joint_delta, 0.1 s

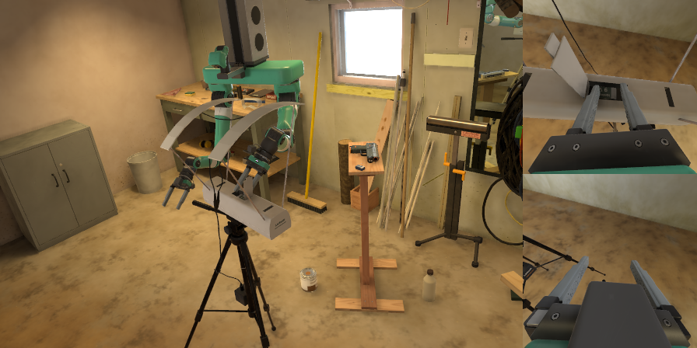R joints 0 13 99 0 -54 0, 534 -200 949, 84 0 -54, 0 -100 0, 80. L joints 22 68 54 -147 85 -19, 638 313 1166, 68 -31 -67, -20 -95 24, 39. Torso joints 639. Base. Camera 1711 1140 1878, -75 -51 -43, -50 85 -13

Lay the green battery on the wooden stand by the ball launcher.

L495491518497506509500
